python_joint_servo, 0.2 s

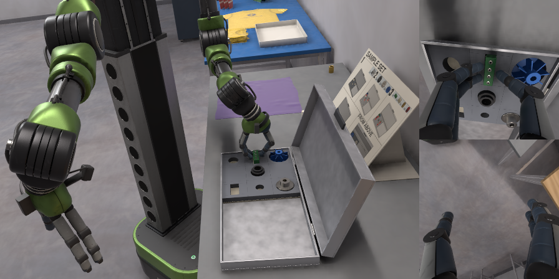R joints 42 64 22 -28 -115 -47, 529 -683 285, 0 0 -100, 100 0 0, 126, tips 0 -75 146, 12 74 147, -12 74 147. L joints -40 5 82 -36 -82 -97, 441 -8 50, -5 -4 -100, 76 64 -6, 22, tips 0 21 144, 12 -18 147, -12 -18 147. Torso joints 761. Base. Camera 1095 -836 778, -61 59 -53, 74 66 -12
right.servo_j([0.727, 1.113, 0.393, -0.493, -2.015, -0.824])
right.gripper.move(0.126)
right.move_thumb(0.000, -0.075, 0.146)
right.move_index(0.012, 0.074, 0.147)
right.move_middle(-0.012, 0.074, 0.147)
left.servo_j([-0.697, 0.093, 1.428, -0.632, -1.430, -1.685])
left.gripper.move(0.022)
left.move_thumb(0.000, 0.021, 0.144)
left.move_index(0.012, -0.018, 0.147)
left.move_middle(-0.012, -0.018, 0.147)
torso.move(0.761)
base.move(0.000, 0.000, 0.000)

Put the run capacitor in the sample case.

right.servo_j([0.727, 1.108, 0.404, -0.494, -2.020, -0.827])
left.servo_j([-0.645, 0.024, 1.617, -0.624, -1.502, -1.760])
left.gripper.move(0.037)
left.move_thumb(0.000, 0.030, 0.145)
left.move_index(0.012, -0.028, 0.147)
left.move_middle(-0.012, -0.028, 0.147)
